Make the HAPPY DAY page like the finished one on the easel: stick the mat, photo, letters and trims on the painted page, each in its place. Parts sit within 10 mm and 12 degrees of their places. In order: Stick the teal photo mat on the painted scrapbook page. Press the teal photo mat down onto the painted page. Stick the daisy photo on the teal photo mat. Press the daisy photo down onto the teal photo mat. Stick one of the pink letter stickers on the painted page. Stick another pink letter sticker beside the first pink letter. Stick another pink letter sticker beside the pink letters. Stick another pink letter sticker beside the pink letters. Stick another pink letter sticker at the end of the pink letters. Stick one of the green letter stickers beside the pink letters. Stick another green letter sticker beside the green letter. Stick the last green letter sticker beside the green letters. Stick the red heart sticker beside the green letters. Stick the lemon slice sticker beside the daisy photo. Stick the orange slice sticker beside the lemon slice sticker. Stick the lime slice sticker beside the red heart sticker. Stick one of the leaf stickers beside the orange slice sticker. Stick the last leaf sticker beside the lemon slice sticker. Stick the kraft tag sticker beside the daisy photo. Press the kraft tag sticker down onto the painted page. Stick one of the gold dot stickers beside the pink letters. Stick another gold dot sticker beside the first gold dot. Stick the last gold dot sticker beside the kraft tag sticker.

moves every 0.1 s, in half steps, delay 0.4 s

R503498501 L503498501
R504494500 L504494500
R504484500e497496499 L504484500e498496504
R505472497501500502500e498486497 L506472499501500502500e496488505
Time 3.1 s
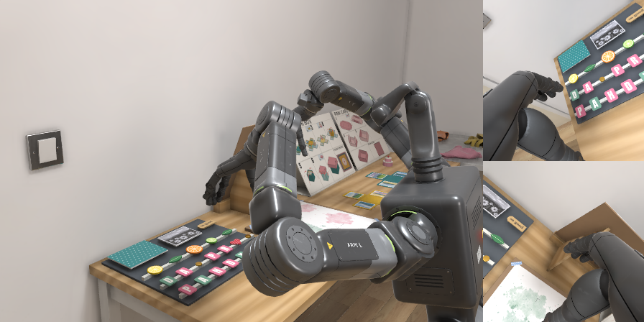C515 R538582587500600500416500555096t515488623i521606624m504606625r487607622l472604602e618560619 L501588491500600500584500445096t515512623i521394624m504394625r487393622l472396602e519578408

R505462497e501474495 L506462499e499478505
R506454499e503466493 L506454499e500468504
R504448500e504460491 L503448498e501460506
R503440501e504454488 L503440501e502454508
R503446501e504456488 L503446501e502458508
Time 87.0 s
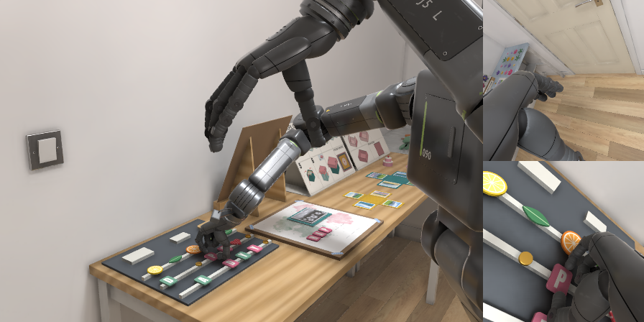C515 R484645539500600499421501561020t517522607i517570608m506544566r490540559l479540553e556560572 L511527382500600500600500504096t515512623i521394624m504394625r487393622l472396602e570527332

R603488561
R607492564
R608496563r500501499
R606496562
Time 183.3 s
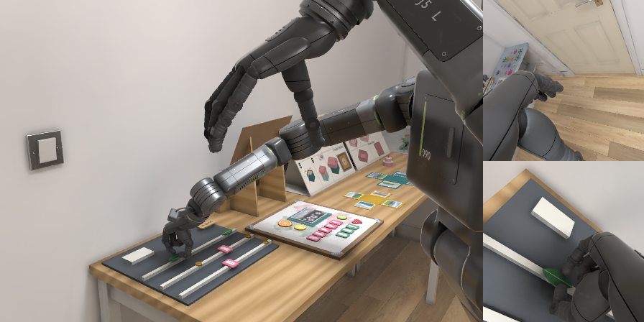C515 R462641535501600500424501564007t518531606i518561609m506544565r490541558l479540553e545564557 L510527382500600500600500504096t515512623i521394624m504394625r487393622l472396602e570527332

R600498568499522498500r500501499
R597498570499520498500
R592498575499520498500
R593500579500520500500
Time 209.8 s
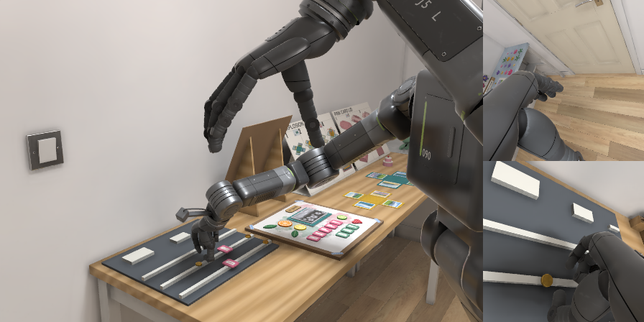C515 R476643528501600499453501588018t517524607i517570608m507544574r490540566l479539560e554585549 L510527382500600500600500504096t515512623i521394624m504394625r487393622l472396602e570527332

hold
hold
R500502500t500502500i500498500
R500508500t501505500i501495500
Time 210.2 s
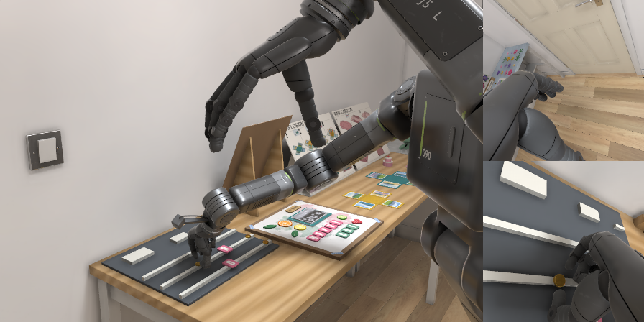C515 R476645527501600500454501589018t517524607i517570608m507544574r490540566l479539560e554586547 L511527382500600500600500504096t515512623i521394624m504394625r487393622l472396602e570527332

hold
Ri500495500
R501498502i500495500
Rt500501499i501495500
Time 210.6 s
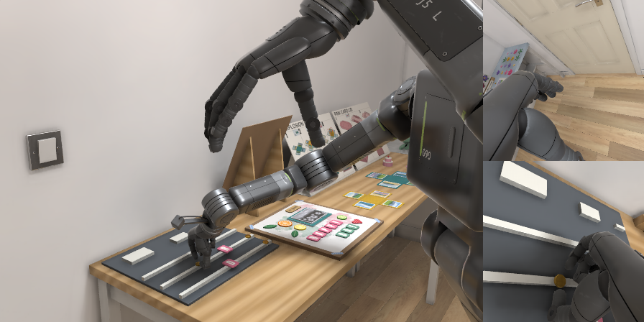C515 R475646527501600500454501589016t517526607i517568608m507544574r490540566l479539560e554586547 L511527382500600500600500504096t515512623i521394624m504394625r487393622l472396602e570527332

Rt500502499i501495500
Rt500503500i501495500
Rt499504500i500495500
Rt500504500i499500500
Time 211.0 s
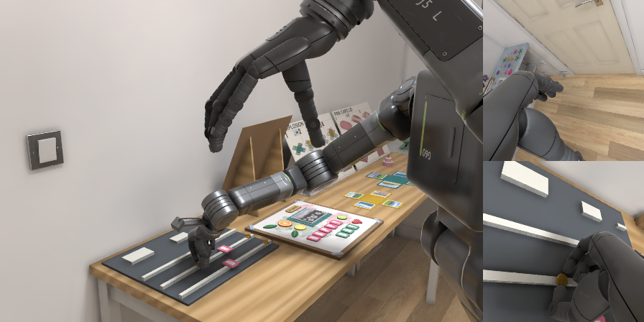C515 R475646527501600500454501589009t518529607i518562608m507544574r490540566l479539560e554586547 L511527382500600500600500504096t515512623i521394624m504394625r487393622l472396602e570527332

Rt500500499i500498499
Rt501502498i501496497m500500499r500500498l500500498
Rt500504497i501493496m500500497r500500497
Ri501494497l501500497
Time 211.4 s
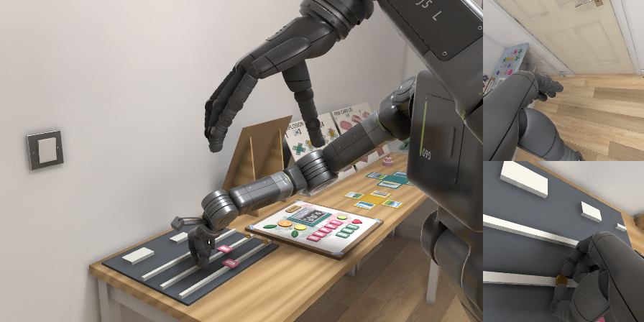C515 R475646527501600500454501589005t517532607i518560609m507544574r490540566l479539560e554586547 L511527382500600500600500504096t515512623i521394624m504394625r487393622l472396602e570527332

Rt500504498m500500497r500500497
Rm500500497r500500497l501500498
Rm500500497l500500498
Rm500500497r500500497l500500498
R503492501
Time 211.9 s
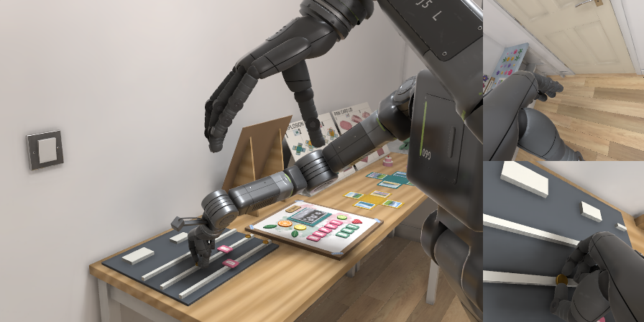C515 R475646527501600500454501589005t518532606i518560608m507544571r490540563l479540557e554586547 L511527382500600500600500504096t515512623i521394624m504394625r487393622l472396602e570527332

R504484502m500500497r500501497l500501498e497492511
R516470507e505488523
R534460514
R564464524m500501497r500501498l500501498
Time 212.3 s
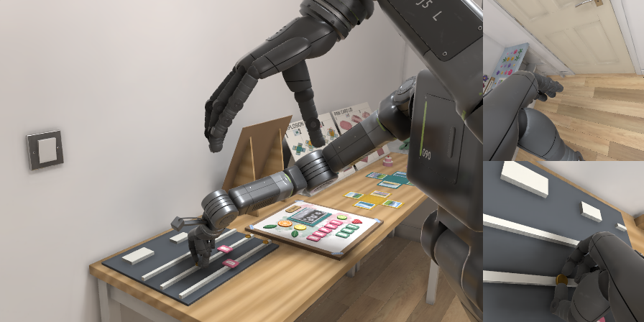C515 R475646527501600500454501589005t518532607i518560608m507544567r490540560l479540554e554586547 L511527382500600500600500504096t515512623i521394624m504394625r487393622l472396602e570527332

R589476535
R604486540
R608492539r500502499e572488576
R609494541e573480573
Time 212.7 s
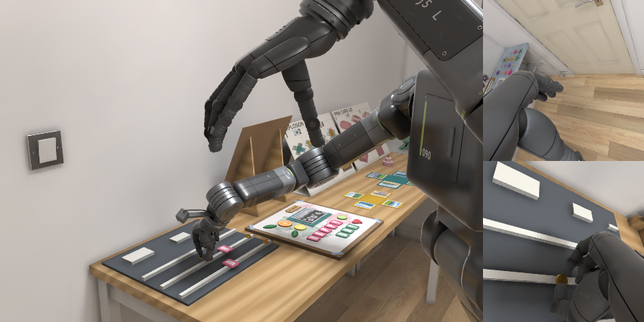C515 R481640529500600500454500589005t518532607i518560608m507544565r490541558l478541553e557584554 L511527382500600500600500504096t515512623i521394624m504394625r487393622l472396602e570527332

R608498539e572474568
R608498539
R608498539
R608498539
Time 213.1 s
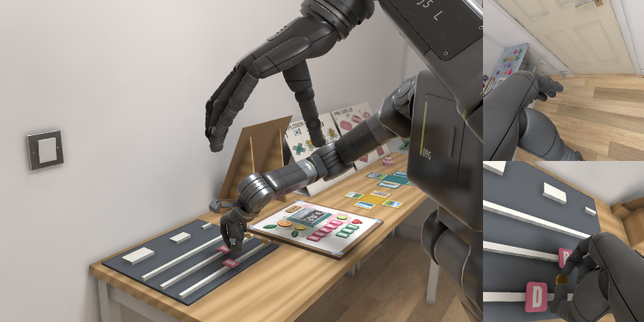C515 R502638537500600500454500589006t518532607i518560608m507545563r490542556l478541551e571583568 L511527382500600500600500504096t515512623i521394624m504394625r487393622l472396602e570527332

R608498539
R608500539
R608500539
R607500538
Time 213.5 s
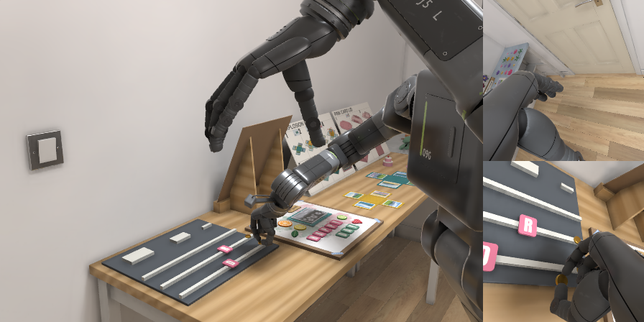C515 R523638544500600500454500589006t518532607i518560608m507545563r490543556l478541551e586575581 L511527382500600500600500504096t515512623i521394624m504394625r487393622l472396602e570527332

R608502539
R606504539
R603508538
R587516531
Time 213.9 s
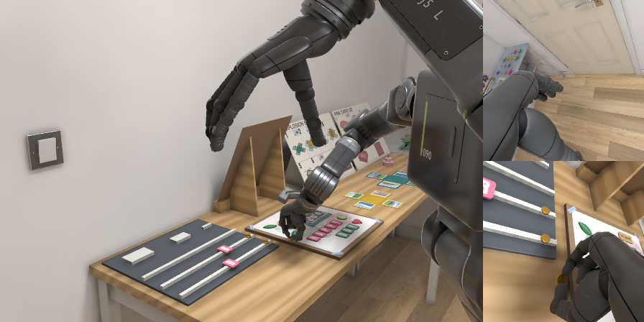C515 R547638553500600500454500589006t518532607i518560608m507545563r490543556l478541551e598561590 L511527382500600500600500504096t515512623i521394624m504394625r487393622l472396602e570527332

R565522522
R536524513
R515522505
R503514501
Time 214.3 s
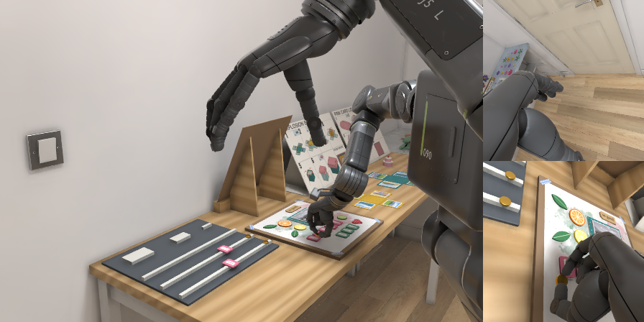C515 R564640559500600500454501589006t518532607i518560608m507545563r490543556l478541551e602545594 L511527382500600500600500504096t515512623i521394624m504394625r487393622l472396602e570527332

hold
hold
hold
hold
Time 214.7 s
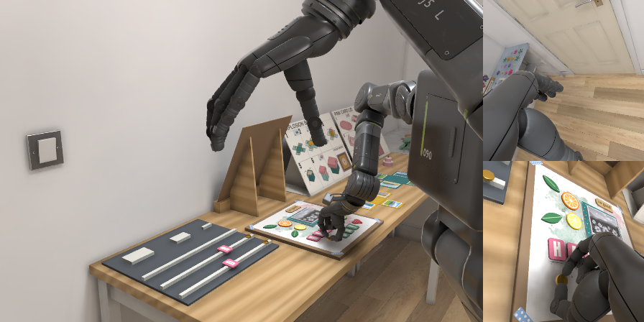C515 R569644561500600499454501589006t518532607i518560608m507545563r490543556l478541551e603546594 L511527382500600500600500504096t515512623i521394624m504394625r487393622l472396602e570527332

hold
R497500499
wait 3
R497510499
R496522498
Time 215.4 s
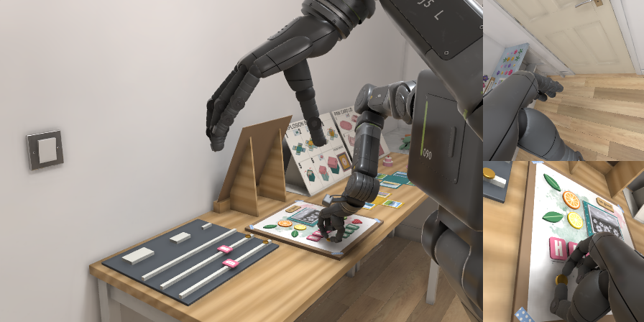C515 R569644561501600500454501589006t518532607i518560608m507545563r490543556l478541551e603546594 L511527382500600500600500504096t515512623i521394624m504394625r487393622l472396602e570527332

R496522498
R496512498
hold
hold
hold
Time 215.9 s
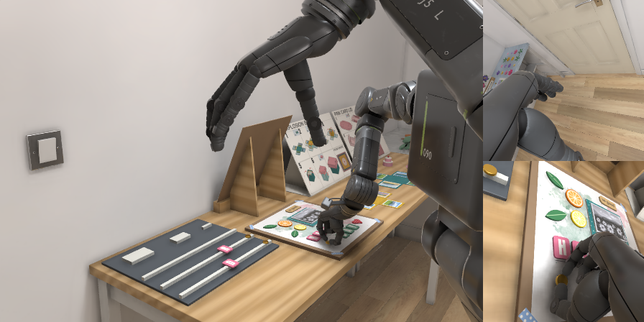C515 R568648561501600500454501589006t518532607i518560608m507545563r490543556l478541551e604550594 L511527382500600500600500504096t515512623i521394624m504394625r487393622l472396602e570527332

R499500498t499503498i501495498
R499496498t500501499i500498499
R499490498t500499500i500501500
R501484497497500499500t500498500
R508484486487500494500t500497501i500502500
R515490475478500487500t500494500i499507500m500499504r500498502l500499502
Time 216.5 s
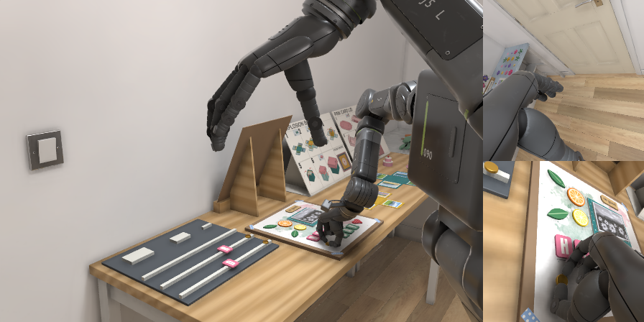C515 R568648561500600500454500589006t518532606i518560608m507545563r490543556l478541551e604550594 L511527382500600500600500504096t515512623i521394624m504394625r487393622l472396602e570527332

R513504476481500488500t500495501i499508500m500498507r500498506l500499503
R506514487t499496500m500499508r500500505l501497504
R501514497m499500506r500499503l501499505
Rm499500505r500500502
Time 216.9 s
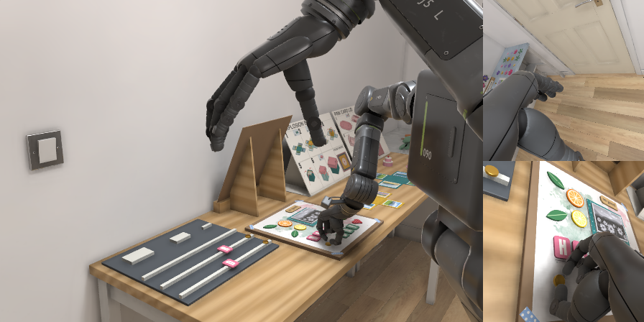C515 R569645559503600494454506588009t518530607i518562608m507545563r490543556l478541551e603545595 L511527382500600500600500505096t515512623i521394624m504394625r487393622l472396602e570527332

Rr500500502
R500504500m500500502r500500502l500500502
R500492500r500500502
R496480500i499503502r500500502
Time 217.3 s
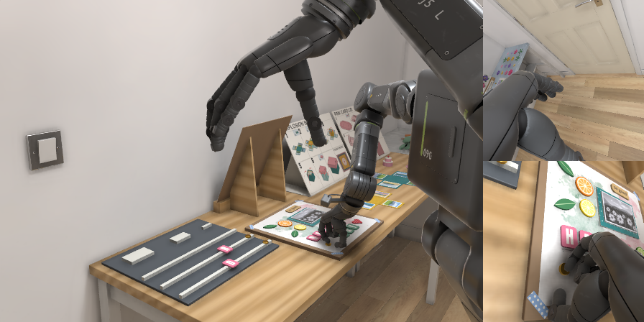C515 R571647556506599489454513588015t517525607i517567606m506544571r490541561l479539556e603545594 L511526382500600500600500504096t515512623i521394624m504394625r487393622l472396602e570527332

R477466505501500502500l500500501
R455458511504500502500i500500499r500500502
R428466516504500502500i500499499
R405478521505500501500r500499501
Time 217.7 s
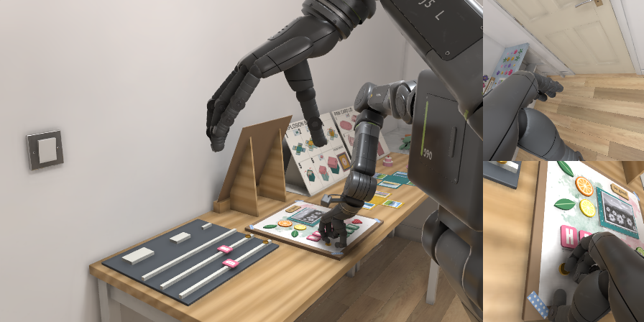C515 R571646556507599488454513588016t517525607i517569608m506543574r490541564l479539559e603544595 L511527382500600500600500504096t515512623i521394624m504394625r487393622l472396602e570527332

R394492522504500502500
R394496525505500504500
R394498525505500504500e478552487
R394498525507500503500
